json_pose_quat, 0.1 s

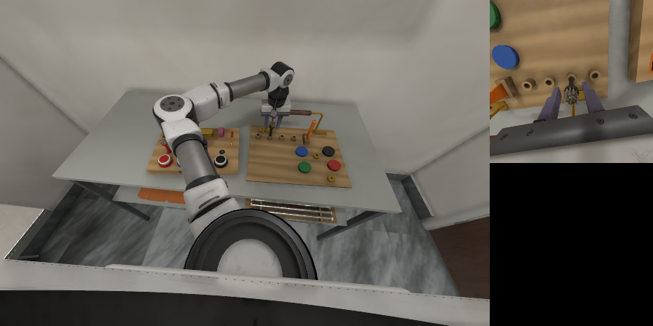R 787 -78 90, 0 0 -100, -6 100 0, 41. Base. Head 4 56. Camera 241 5 597, 56 4 -83, 7 -100 0
{"arm": {"position": [0.787, -0.078, 0.090], "rotation": [0.001, 0.030, -1.000, 0.001], "gripper": 0.041}, "base": [0.000, 0.000, 0.000], "head": [0.068, 0.977]}

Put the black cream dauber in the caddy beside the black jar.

{"arm": {"position": [0.787, -0.078, 0.091], "rotation": [0.001, 0.030, -1.000, 0.004], "gripper": 0.021}}
